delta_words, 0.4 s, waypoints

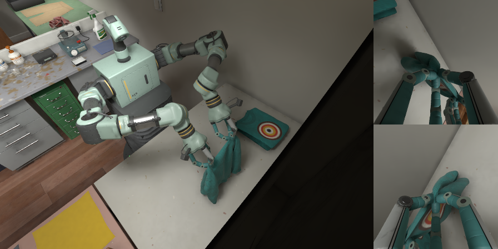R 49 686 343, 50 75 -43, -52 66 55, 2, tips 0 -10 143, 7 4 142, -7 4 142. L 140 665 450, 40 75 -52, 52 -66 -55, 0, tips 0 12 144, 4 -3 141, -5 -3 143. Base. Camera 901, -4 78 62, 100 6 0

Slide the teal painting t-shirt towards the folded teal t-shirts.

R left 72 down 109 away 77 tipaway 9 tipleft 9 open 21t500523485i473484476m527484475 L left 77 down 121 away 82 tipaway 9 tipleft 9 open 25t500477484i475515477m528515475 B500500500
